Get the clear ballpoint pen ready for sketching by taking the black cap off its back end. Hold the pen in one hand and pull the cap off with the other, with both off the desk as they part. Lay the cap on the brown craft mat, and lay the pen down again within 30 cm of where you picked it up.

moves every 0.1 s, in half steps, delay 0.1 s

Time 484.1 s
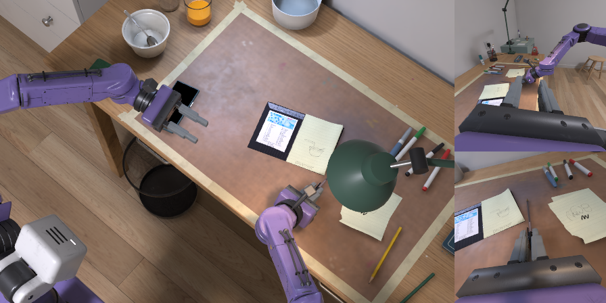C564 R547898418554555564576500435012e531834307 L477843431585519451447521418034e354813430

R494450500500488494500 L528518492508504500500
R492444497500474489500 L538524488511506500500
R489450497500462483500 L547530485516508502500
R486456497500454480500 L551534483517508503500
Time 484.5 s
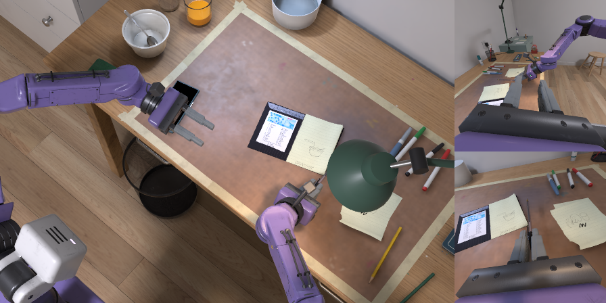C564 R546889418548552571584495447012e532831303 L484847429583522449444526421034e360813431

R484460496499452479500 L552536482517508503500
R482464493499452479500 L551536481518508502500
R477466491499452479500 L550536482518508502500
R475470488499452479500 L548540483518508502500
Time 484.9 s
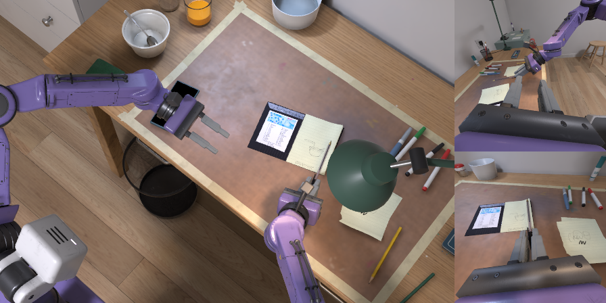C564 R543884417535549580593485467012e533829295 L491853426580528448441532426034e370812432

R473472487499452479500 L548540483518510502500
R470476484499452479500 L545542483520510503500
R469478483500452480500 L544540482521510502500
R466482480500452480500 L541540482520510503500
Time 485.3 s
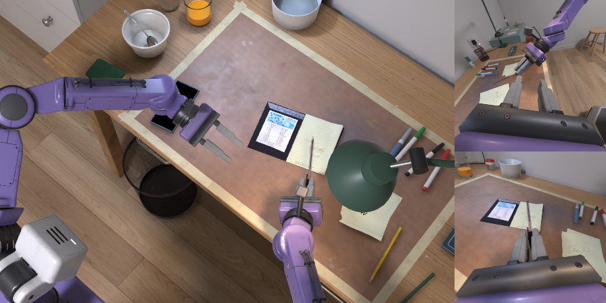C564 R539880415519546587596474493012e533825288 L498859424577534446436539433034e379813431

R463486477500452480500 L538540482520510503500
R462488476499452479500 L534540483520510503500
R461492474499452479500 L531540483521508502500
R459496473499452479500 L528540483520508500500
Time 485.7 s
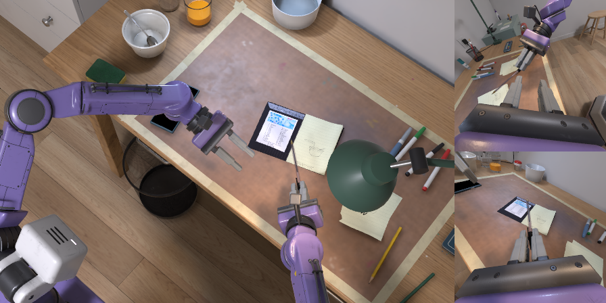C564 R532877411498545589590462521012e531819285 L505866421573542447432546443034e388814430

R458500469497452480500 L524538485518508502500
R455502466497452480500 L520534486516508502500
R459504467499456482500 L526536486513506502500
R463506471499464484500 L536544482
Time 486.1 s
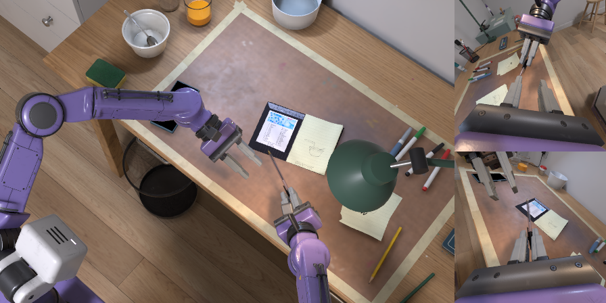C564 R526878406483547587579454541012e528812285 L508871419571547447429549449034e393815428

R475506480499474490500 L540544483
L535538488
R496502496500494497500 L523526495
hold
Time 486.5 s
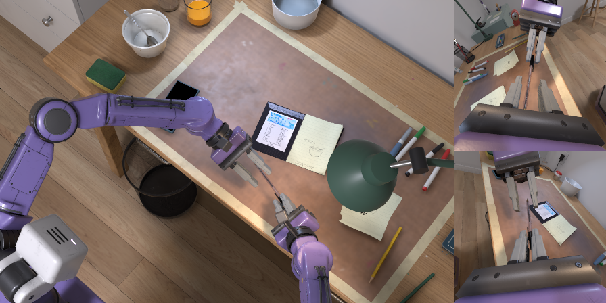C564 R523878404475548584572450549012e527811285 L514878416570548447429550450034e399820427

hold
hold
L500500500500500500466
hold
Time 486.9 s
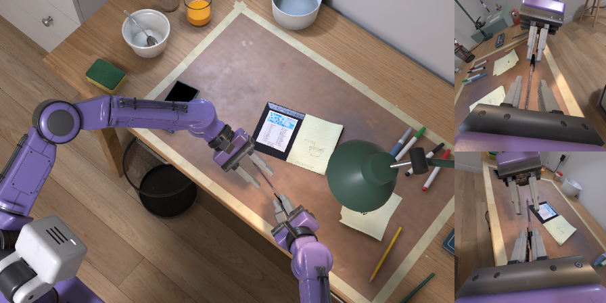C564 R523878404475548584571450549012e527811285 L514878416570548447429550450014e400820427

hold
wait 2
R500498497
R504498493
R510498485
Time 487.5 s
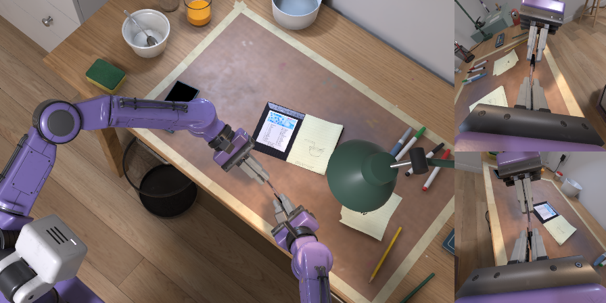C564 R523878403475548584571450549012e527811284 L514878416570548447429550451006e400820427

R517498475
R527500462
R532498452
R532498452
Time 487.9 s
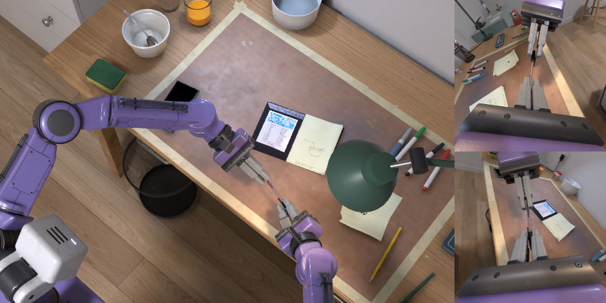C564 R526878399476548584571450549012e527811280 L514878416570548447429550450006e400820427

R530498456
R521500468
R513500482
hold
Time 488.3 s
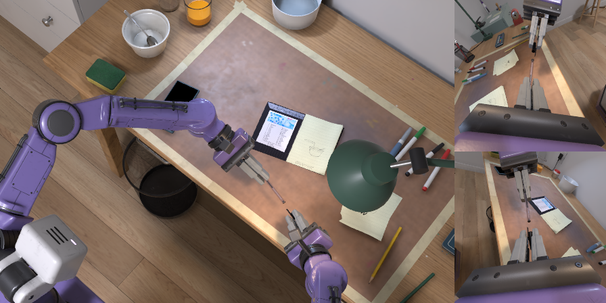C564 R530878393475548584571450549012e526810275 L514878416570548447429550450006e400820427

L500500500
hold
hold
R503504503494500506500 L500504500497500506500
R507510507489500514500 L500508500494500508500
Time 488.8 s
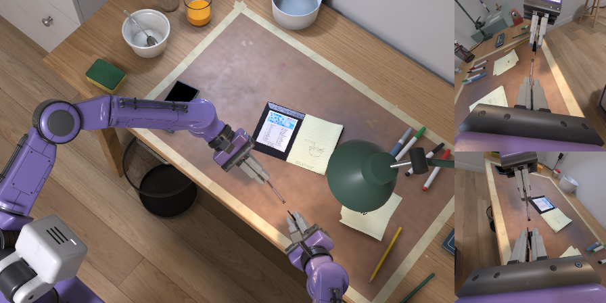C564 R531878393475548584572452550012e526810275 L514879416570548447428549450006e400820427

R511518511481500524500 L500514503490500515500
R515524513477500531500 L500520503486500520500
R515530513476500535500 L500524503484500524500
R513534510476500535500 L500526500483500525500
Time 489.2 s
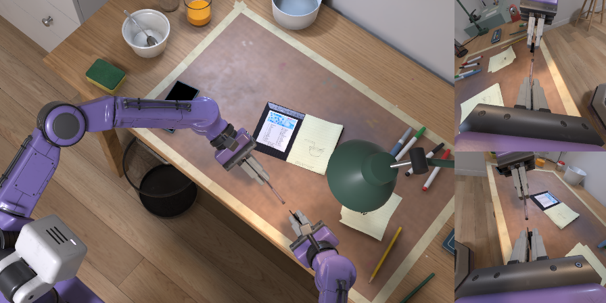C564 R533881394467553578578468554012e526808284 L514881417565551444424539447006e404822425

R508538509476500535500 L500526500481500527500
R507538507477500534500 L500526500481500527500
R506538506479500532500 L499526499483500525500
R504538504481500527500 L497526500483500525500
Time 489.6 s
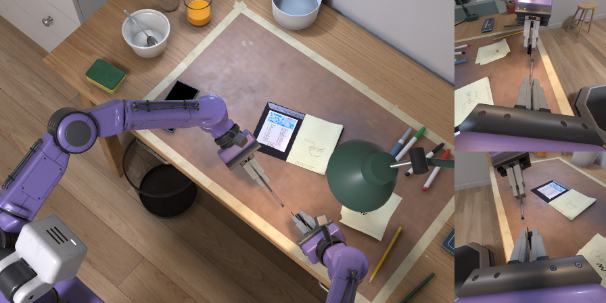C564 R534887395457555571582490557012e526810294 L514885417558554439420522444006e409825423

R503544503487500518500 L496528499483500525500
R503548503 L497528500483500525500
R501546501 L499526499484500521500
R501536501 L499520499489500517500
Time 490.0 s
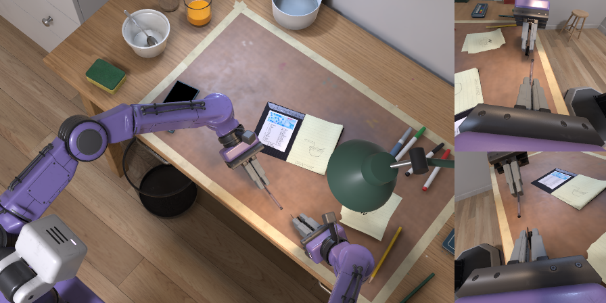C564 R535895396452556568582500557012e528815299 L514890417550555433418506443006e414831421

R500524500 L499512499493500510500
hold
hold
hold
